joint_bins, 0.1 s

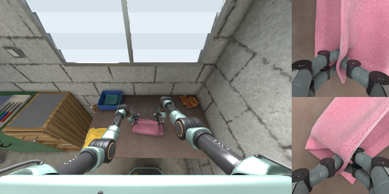R joints 41 -8 25 6 -85 -29, 498 -109 60, -34 17 -92, 79 58 -19, 0, tips 0 -3 141, 12 5 144, -12 5 144. L joints 23 -7 51 14 -74 -7, 521 89 35, 0 -34 -94, -99 10 -4, 0, tips 0 6 146, 12 -5 147, -12 -5 147. Torso joints 941. Base. Head 0 50. Camera 132 0 858, 64 0 -77, 0 -100 0

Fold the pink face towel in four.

123 128 138 127 123 128 0 128 128 128 128 128 128 128 128 128 128 128 128 128 128 128 1 128 128 128 128 128 128 128 128 128 128 128 128 128 128 128
